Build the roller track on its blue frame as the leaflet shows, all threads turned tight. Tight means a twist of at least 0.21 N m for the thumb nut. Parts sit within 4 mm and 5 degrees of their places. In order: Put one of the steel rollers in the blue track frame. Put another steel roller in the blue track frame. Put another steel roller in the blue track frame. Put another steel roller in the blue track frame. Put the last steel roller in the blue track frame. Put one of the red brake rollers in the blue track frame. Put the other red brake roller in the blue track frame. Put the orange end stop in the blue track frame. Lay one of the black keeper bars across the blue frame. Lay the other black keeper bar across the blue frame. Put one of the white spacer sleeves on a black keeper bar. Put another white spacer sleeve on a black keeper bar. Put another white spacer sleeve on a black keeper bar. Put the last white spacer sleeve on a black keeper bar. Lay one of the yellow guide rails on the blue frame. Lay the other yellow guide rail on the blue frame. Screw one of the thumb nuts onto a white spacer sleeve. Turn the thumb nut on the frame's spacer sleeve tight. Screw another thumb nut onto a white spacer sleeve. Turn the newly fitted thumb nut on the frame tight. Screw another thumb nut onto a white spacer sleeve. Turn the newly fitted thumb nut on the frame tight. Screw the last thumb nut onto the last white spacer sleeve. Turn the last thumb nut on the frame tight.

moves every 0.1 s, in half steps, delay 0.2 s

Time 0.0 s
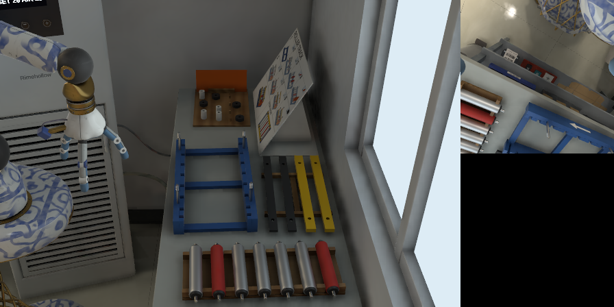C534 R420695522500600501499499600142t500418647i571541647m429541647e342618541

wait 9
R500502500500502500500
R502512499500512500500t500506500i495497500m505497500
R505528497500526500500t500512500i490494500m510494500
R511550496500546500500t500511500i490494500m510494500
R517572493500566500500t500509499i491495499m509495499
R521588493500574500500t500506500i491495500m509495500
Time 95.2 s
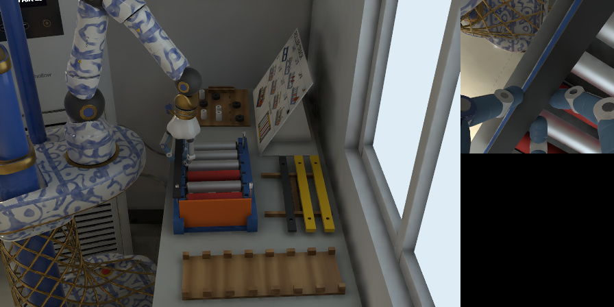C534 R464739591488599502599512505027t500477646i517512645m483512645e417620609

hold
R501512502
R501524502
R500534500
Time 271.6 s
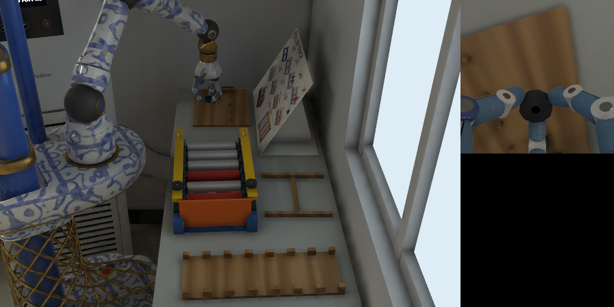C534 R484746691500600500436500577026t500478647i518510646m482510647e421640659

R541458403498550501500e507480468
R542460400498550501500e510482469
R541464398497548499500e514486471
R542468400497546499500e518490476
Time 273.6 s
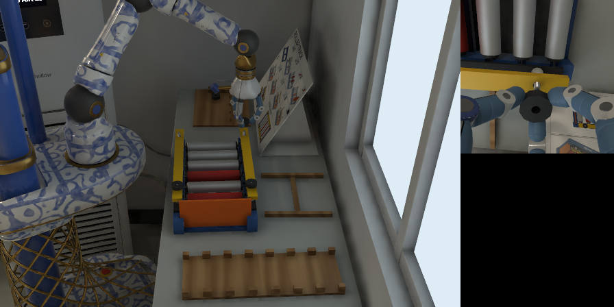C534 R511729626500600500538500592026t500478647i518510646m482510647e437637643

R500518500
R500516500
R501514502
R500512500
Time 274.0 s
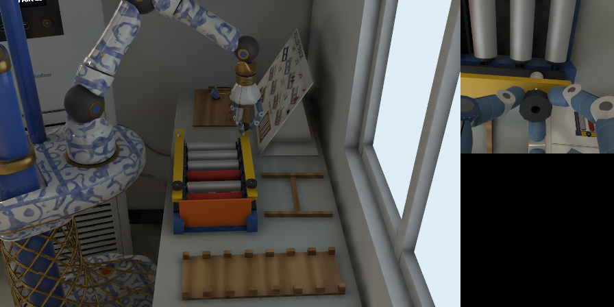C534 R511733626500600500538500592026t500478647i518510646m482510647e438638643

R500508500
hold
hold
hold
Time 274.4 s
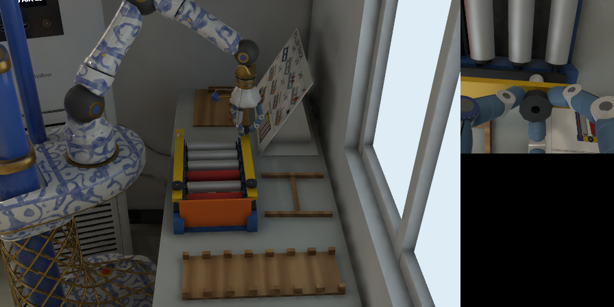C534 R511735626500600500538500592026t500478647i518510646m482510647e439639644

R499504498500502500500t500509496i490494495m509492495
R498508497500504500500i489494495m510492494
R501506497500516500500t500510496
R501502497500536500500i490493495
R499500498500568500500t500509497e499516526
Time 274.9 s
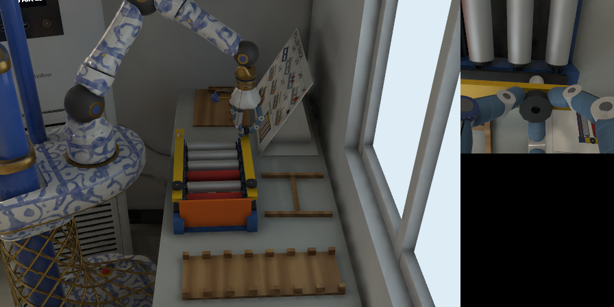C534 R511736626500600500546500589025t500479646i518510646m483510646e439639644

R499502498500596500500i489493495
R499502498498610501500m510491495
R498502497498614501500e501528538
R499502498500614500500
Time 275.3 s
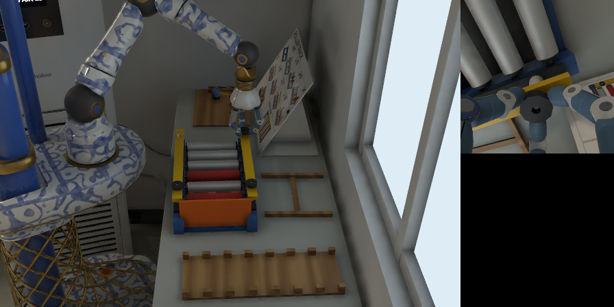C534 R511736626500600500591500541025t500479646i518510646m483511646e439643650

R499502498500614500500e502532536
R496502498500614500500
R497502499498614501500e504536535
R497502499499614503500i488494495m508490495
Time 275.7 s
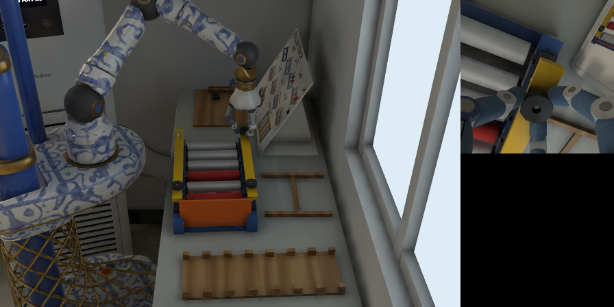C534 R511736625501600500596499471025t500479647i518509646m483511646e440649657

R497502499500612500500e505538529
R497502499500614500500
R497502499498614501500
R497504499499614503500e507538524
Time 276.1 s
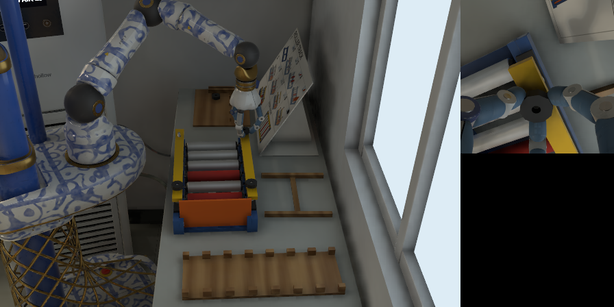C534 R511736625501600500536500407025t500479647i518510646m483510646e440656663

R497502499500614500500
R497502499500614500500e506538522
R498502501498614501500
R500504500499612503500
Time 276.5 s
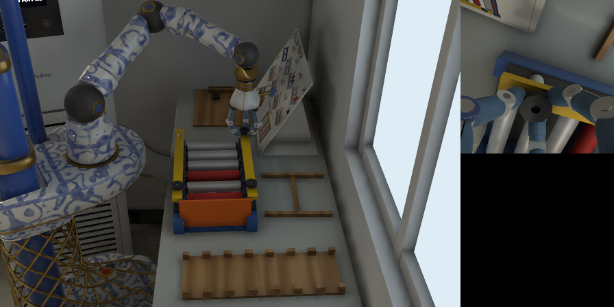C534 R511736625501600500457501410025t500478647i518509646m482510646e442663667

R500504500498606501500e508536514
R500502500500568500500
R500502500500528500500
hold
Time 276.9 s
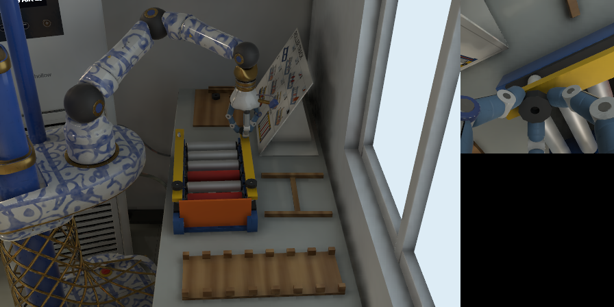C534 R511736625501600500414500448025t500478647i517510646m482509646e443669670

hold
R500502500500496500500t500507497i493495496m508494496
R500502500500492500500t500502499i497498499m503498499
R500502500500484500500t500499500i501500500m499500500
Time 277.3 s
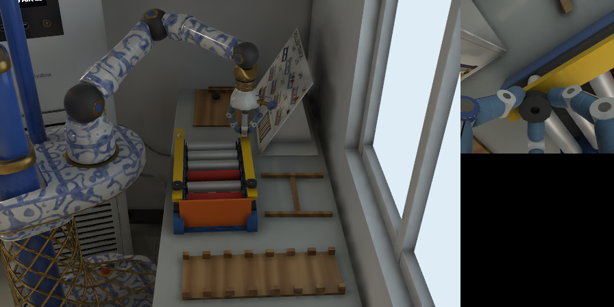C534 R511736625501600500413501450025t500478647i517510646m482509646e443669670

R500502500500468500500t500499500i501500500m499501500
R500502500500438500500t500498500i502501500m499501500e499486494
R500502500500410500500t500498500i502501500m498502500
R500500500500396500500t500496500i505502500m496503500
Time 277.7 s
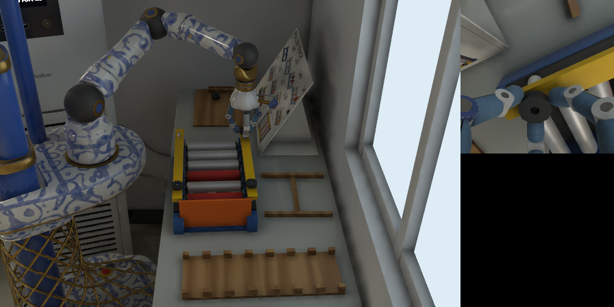C534 R511736625501600500435500424030t500475647i519511646m480510647e442667669

R500498500500392500500i505502500e494470485
R500498500500392500500m498502500
R499500503500394500500e495470482
R500498500502394499500t500500499
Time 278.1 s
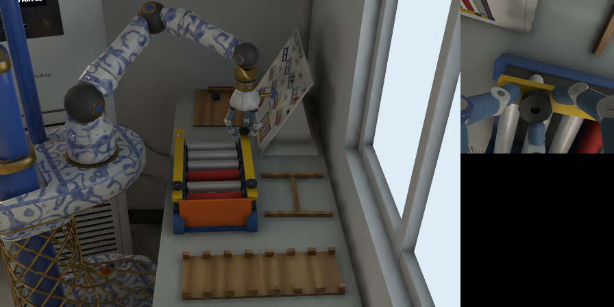C534 R511736625500600500506500400039t500472647i523513646m476513647e441661666

R500498500502394499500e497470479
R500498500500392500500
R500500500500392500500
R500498500500394500500e497470474
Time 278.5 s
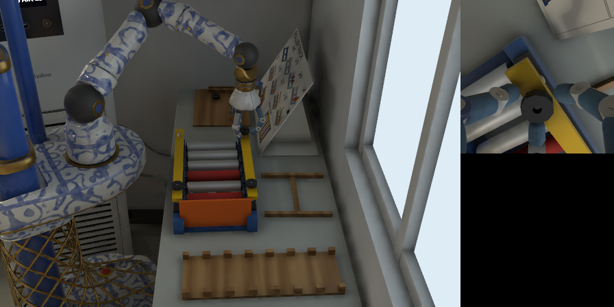C534 R511736625500600500567499426039t500472646i524513646m476513647e440654661

R500498500500394500500
R501498502500394500500
R500498500502392499500e499472470
R500498500500392500500
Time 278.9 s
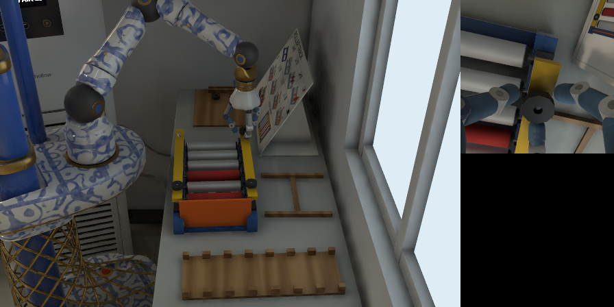C534 R511736625500600500600500493039t500472646i524513646m476513647e440647655

R500500500500394500500
R500500500500394500500
R500498500500394500500e500478468
R500498500500394500500
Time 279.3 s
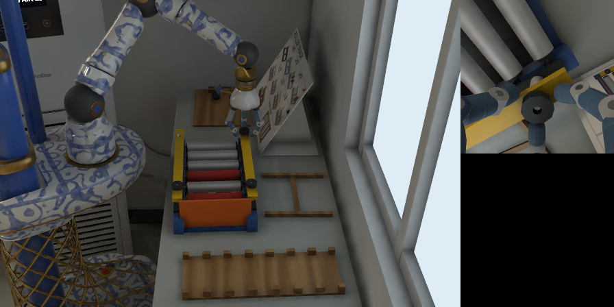C534 R511736625500600500576500565039t500472646i524513646m476513647e439642648

R500498500500394500500
R499498498500394500500e501482469
R500498500500394500500
R501500502500392500500
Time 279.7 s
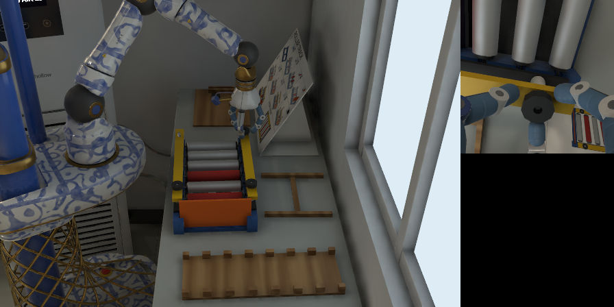C534 R511736625500600500509500600039t500472646i524513646m476513647e439638641

R502500499502400499500e500488472
R500498500502436499500
R498500501500476500500
R500500500
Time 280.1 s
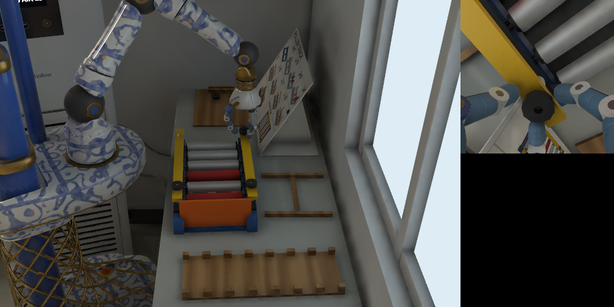C534 R511736625500600500445500584039t500472646i524513646m476513647e440635636

hold
Rt500502500i498499500m503499500
Rt500507500i493496500m508496500
R500500500500502500500t500511500i491495500m504498500
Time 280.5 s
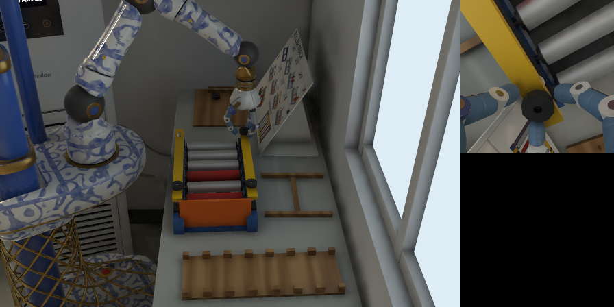C534 R511736625500600500445500584037t500473646i523513646m478513647e440635636

R500500500500506500500t500504500i496498500m505497500
R500500500500510500500t500501500i500500499m500500499
R500500500500520500500t500502498i494497497m506497497
R500500500500536500500t500506498i489495496m509494496
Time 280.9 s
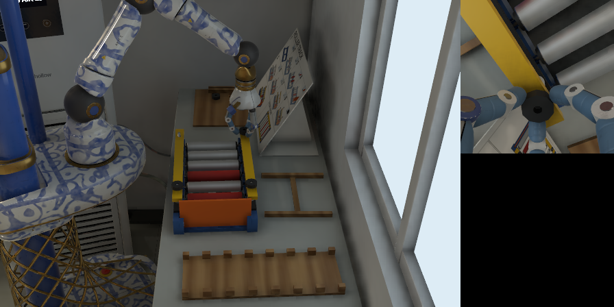C534 R511736625500600500450500586029t500478647i520511647m481511647e440635636

R500500500500564500500
R500500500500590500500t500505498i490496496e498514529
R499500498500604500500
R500502500500606500500t500506497i489495495m509493495
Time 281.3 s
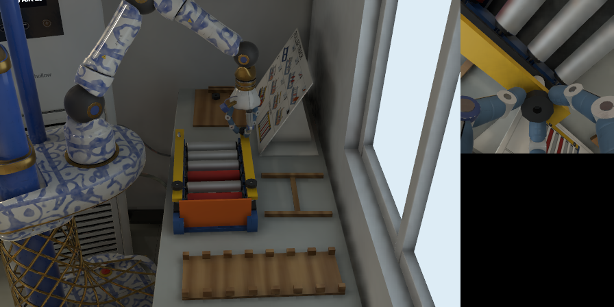C534 R511736625500600500498500600026t500479646i519510647m482511647e439637640

R499500498500606500500t500507497i488495495m511493495e502520536
R499500498500606500500t500508497
R500502500500606500500m511492495
R499500498501606502500e504528535
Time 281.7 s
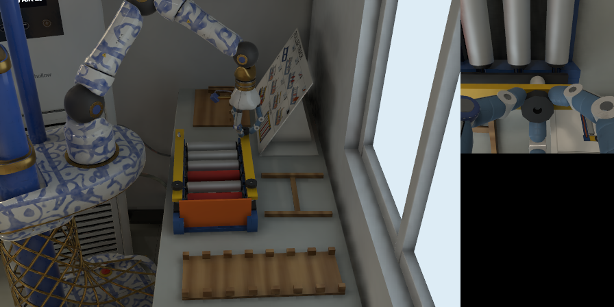C534 R511736625501600500568499573026t500480646i519510647m482511646e439641647

R501502497499606503500t500507497
R499502498498606501500
R499502498500606500500
R499502498500606500500e503532533
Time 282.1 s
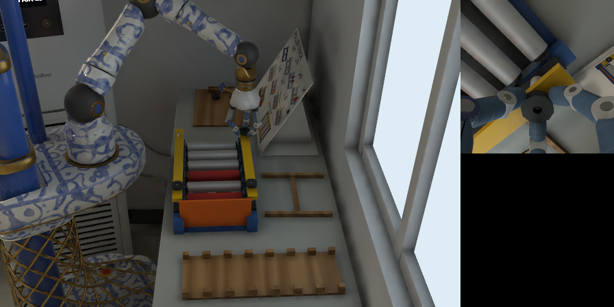C534 R511736625501600500600499506026t500480646i519510647m482511646e440646654

R499502498498606501500
R499502498498606501500
R499502498500606500500e506534527
R499502498500608500500
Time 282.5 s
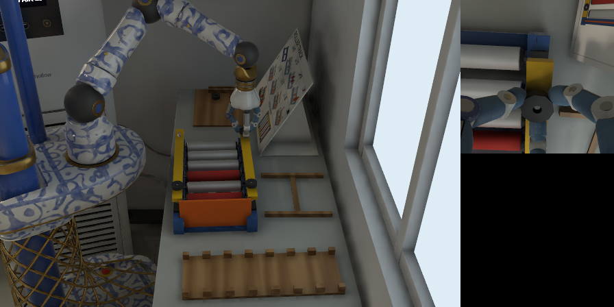C534 R511736625501600500582499442026t500479646i519510647m483511646e440652660

R499502498500608500500t500508497i487496494m509492495
R499502498501606502500e507536521
R499502498499606503500
R499502498498606501500
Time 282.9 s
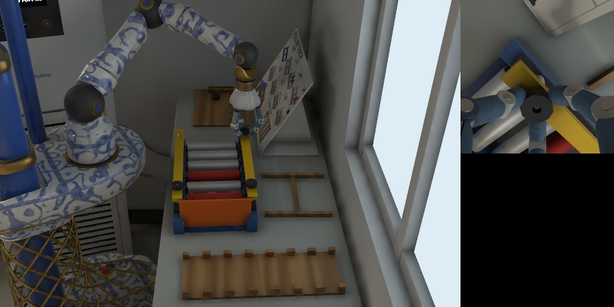C534 R511736625501600500518500402026t500479646i519510646m483510646e441659665

R499502498498606501500e505532518
R499502498500606500500
R499502498500606500500e506534515
R499502498498600501500i489496496
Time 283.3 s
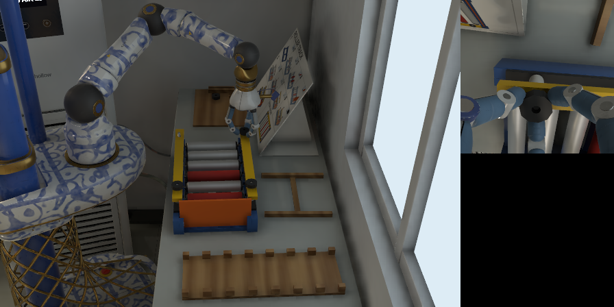C534 R511736625500600500445500416026t500479646i518510646m482510646e442666668

R499502498498564501500
hold
R499502498500504500500
hold
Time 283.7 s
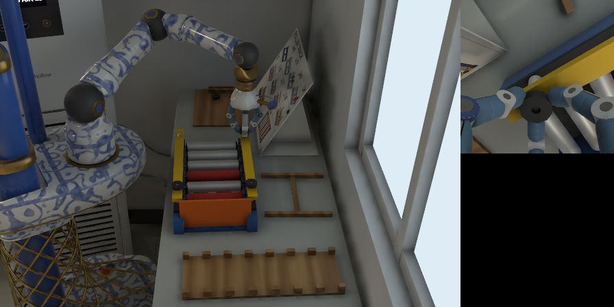C534 R511736625501600500413501451026t500479646i518510646m481509646e443670670

hold
R499502498500496500500t500507498i492496497m508495497
R499502498500492500500t500502499i497499499m503498499
R499502498500482500500t500499500i501500500m499500500
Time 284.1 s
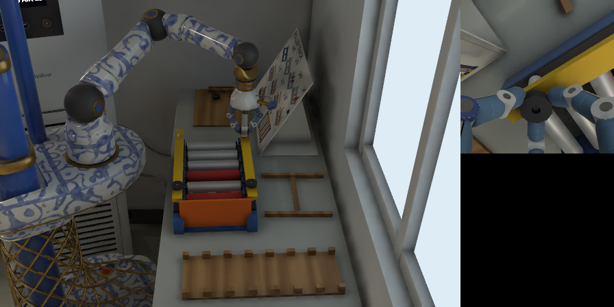C534 R511736625501600500413501451026t500479646i518510646m481509646e443669670

R499502498499468503500t500499500i501501500m499501500
R500502500501438502500t500498500i502501500m499502500e499488494
R500502500500410500500t500498500i502501500m498502500
R498500501500394500500t500496500i504502500m497502500e494472490
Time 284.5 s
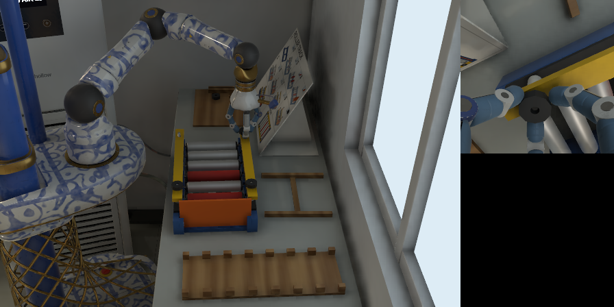C534 R511736625500600500434500425031t500476647i519511646m479510647e443668669

R500498500502392499500
R500498500502392499500t500499500m498502500e496470484
R500498500502394499500i502501500
R500498500500394500500
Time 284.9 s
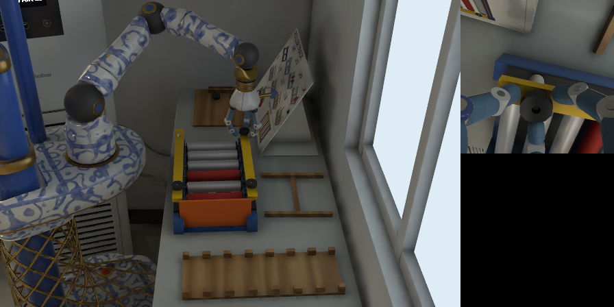C534 R511736625500600500505500400037t500473647i523513647m477512647e442661666

R500498500500392500500e495468480
R500500500500392500500t500499500m500501500
R500500500502394499500
R500498500502394499500e497470474
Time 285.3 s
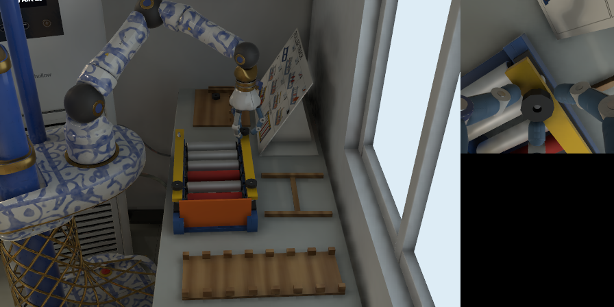C534 R511736625500600500567500426038t500473647i524514647m476513647e440655662

R500498500500392500500
R501500502500392500500
R502498499502394499500e498470469
R500498500502394499500
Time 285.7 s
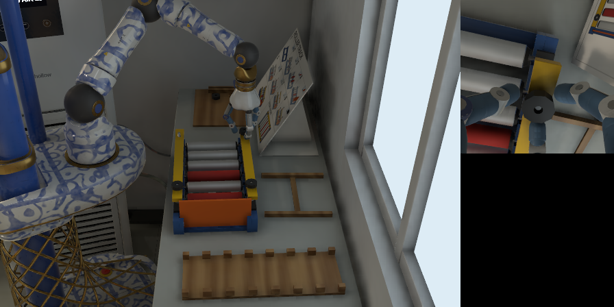C534 R511736625500600500600500494039t500472647i524514647m476514647e440648655

R498498501500394500500
R500498500500392500500e498476469
R500498500500392500500
R500500500500394500500
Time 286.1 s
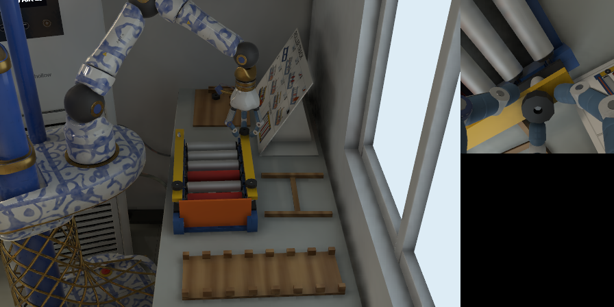C534 R511736625500600500569500572039t500472647i524514647m476514647e439642649

R500500500500394500500e500480468
R500498500500394500500
R500498500502394499500e499484470
R500498500502394499500
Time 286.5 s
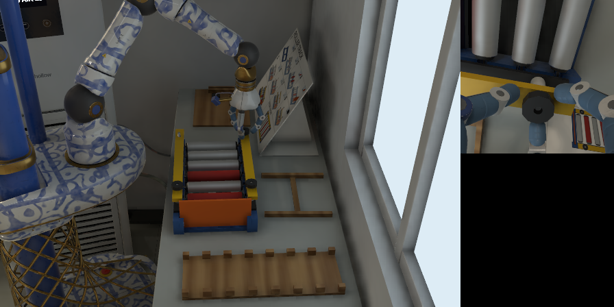C534 R511736625500600500509500600039t500472647i524514647m476514647e440638642

R500500500499400498500
R500500500499436498500
R500500500500474500500
hold
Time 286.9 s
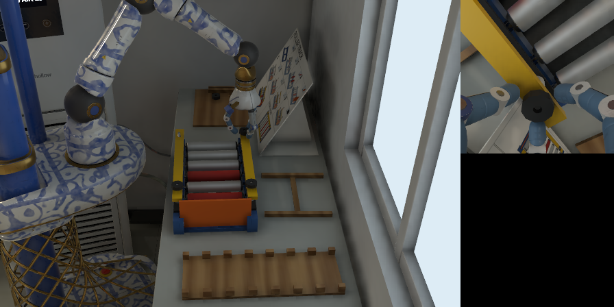C534 R511736625501600500446501584039t500472647i524514647m476514647e440635636

hold
R499500498500504500500t500503500i498499500m503498500
Rt500509500i493496500m505497500
R500500500500506500500t500508500i491495500
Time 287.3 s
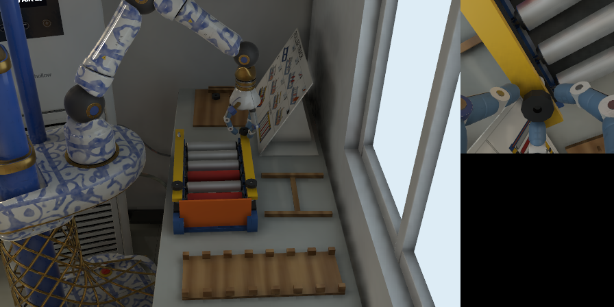C534 R511736625500600500445500584038t500473647i524513647m477514647e440635636

R500500500500510500500i496498500m505497500
R500500500500520500500t500501500i500500499m503498500
R500502500500536500500t500504498i495497497m505497497
R500502500500564500500t500507497i490495496m508494496e501512525
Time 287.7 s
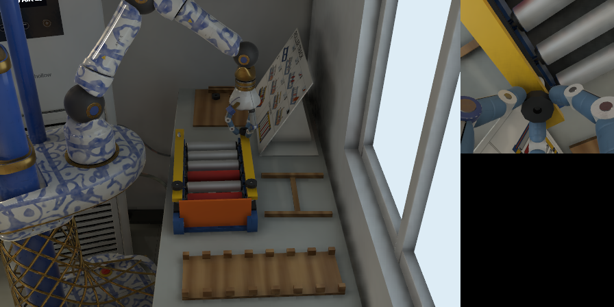C534 R511736625500600500455500589028t500479647i520511647m481512648e440635636

R500500500500590500500
R500500500500604500500t500507497i490496496m508493496
R500500500500606500500t500508497i489495496m509493496e501520534
R500500500500606500500i488495495m510492495
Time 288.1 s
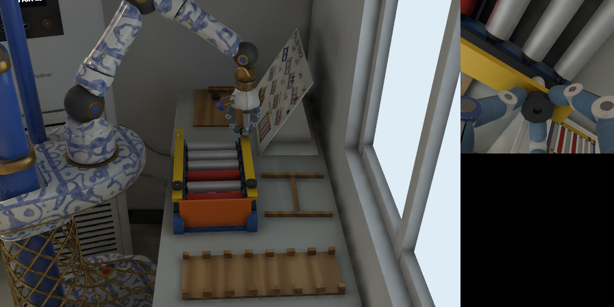C534 R511736625501600500508500600026t500480647i519510647m482512647e439638642

R500500500500606500500t500509496i487494494
R501502497500606500500e504524535
R501502497501606502500
R502500499498606501500
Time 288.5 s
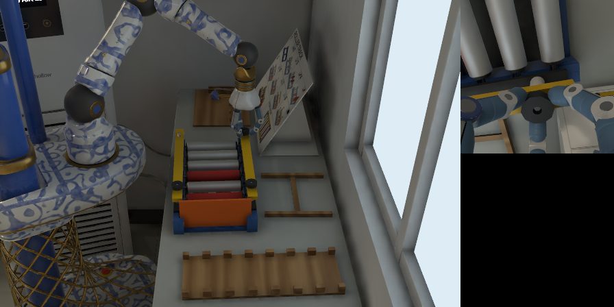C534 R511736625501600500581499559026t500480646i519510647m482511647e439642649

R501502497498606501500e502532536
R499502498500606500500
R501502497500606500500e504532532
R501502497500606500500
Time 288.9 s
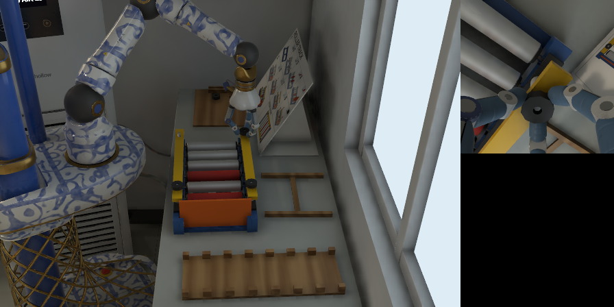C534 R511736626501600500600499496025t500480646i519510646m482511647e440648656

R499502498498608501500i487496495e505534529
R498502497500608500500
R498502497500606500500e505536525
R498502497501606502500
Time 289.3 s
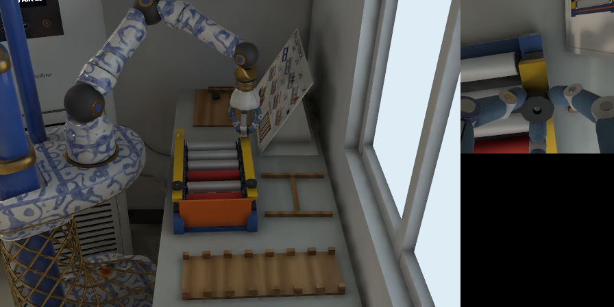C534 R511736626501600500569499427026t500480646i519510646m482511647e440654662

R498502497499606503500
R498502497498606501500e507536521
R498502497498606501500
R498502497498608501500e507534517
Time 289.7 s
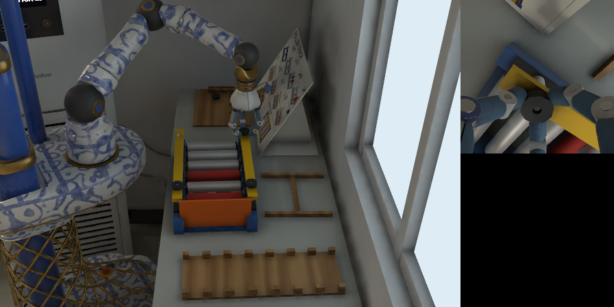C534 R511736626501600500499500400026t500480646i519510646m482511646e441661666

R498502497500608500500
R496502498500606500500e506534515
R498502497501598502500
R499502498499564503500
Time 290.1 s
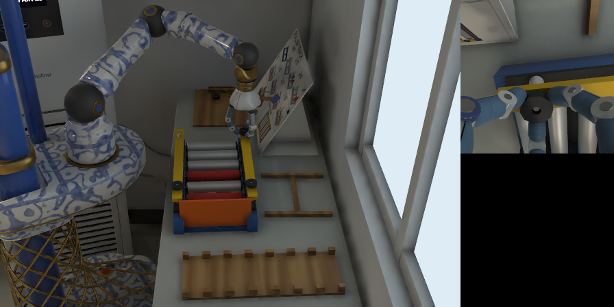C534 R511736625501600500424501435025t500479646i518510646m482510647e442668669

hold
hold
R499502498500500500500
Rt500507497i492496496m508495496
